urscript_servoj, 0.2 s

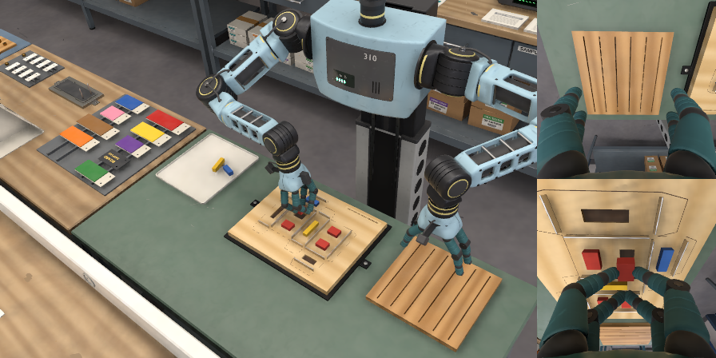R joints 58 33 -76 115 -113 83 80, 380 -17 63, 1 25 -97, -100 6 1, 15, tips 19 -16 129, 19 15 130, -19 3 129, -19 -7 129. L joints 107 80 -109 114 -88 87 -61, 414 357 152, 0 -1 -100, -8 -100 1, 112, tips 18 66 131, 19 -66 131, -19 -66 131, -19 66 131. Torso joints 770. Base. Camera 1202 594 1124, -55 -48 -68, -58 81 -10
servoj([1.0073, 0.5765, -1.3219, 2.0008, -1.9784, 1.4419, 1.3964]) # right
rq_move(220) # right
set_thumb([0.019, -0.016, 0.129]) # right
set_index([0.019, 0.015, 0.130]) # right
set_middle([-0.019, 0.003, 0.129]) # right
set_ring([-0.019, -0.007, 0.129]) # right
servoj([1.8596, 1.3959, -1.8985, 1.9938, -1.5393, 1.5098, -1.0625]) # left
rq_move(0) # left
set_thumb([0.018, 0.066, 0.131]) # left
set_index([0.019, -0.066, 0.131]) # left
set_middle([-0.019, -0.066, 0.131]) # left
set_ring([-0.019, 0.066, 0.131]) # left
set_torso([0.770])
set_base([0.000, 0.000, 0.0000])

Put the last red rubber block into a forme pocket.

servoj([1.0005, 0.5725, -1.3264, 2.0018, -1.9989, 1.4346, 1.4216]) # right
rq_move(253) # right
set_thumb([0.019, 0.004, 0.120]) # right
set_index([0.019, -0.019, 0.109]) # right
set_middle([-0.019, -0.026, 0.108]) # right
set_ring([-0.019, 0.023, 0.109]) # right
set_middle([-0.019, -0.065, 0.131]) # left
set_ring([-0.019, 0.065, 0.131]) # left
